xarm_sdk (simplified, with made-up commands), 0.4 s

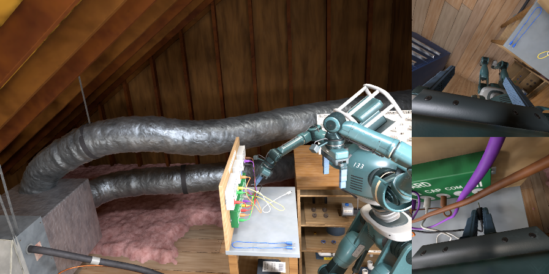R 438 -476 95, 56 -13 -82, -24 -97 -1, 13. L 331 250 448, 0 0 -100, 0 -100 0, 110. Base. Camera 886 1316 1038, -10 -94 -32, -98 14 -11
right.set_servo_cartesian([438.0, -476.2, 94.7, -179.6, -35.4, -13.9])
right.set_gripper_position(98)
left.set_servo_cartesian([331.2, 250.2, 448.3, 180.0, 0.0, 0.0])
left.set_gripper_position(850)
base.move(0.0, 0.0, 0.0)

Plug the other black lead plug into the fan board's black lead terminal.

right.set_servo_cartesian([456.1, -483.9, 90.5, -179.5, -35.3, -19.6])
right.set_gripper_position(3)
left.set_servo_cartesian([331.1, 250.3, 448.2, 180.0, 0.0, 0.0])
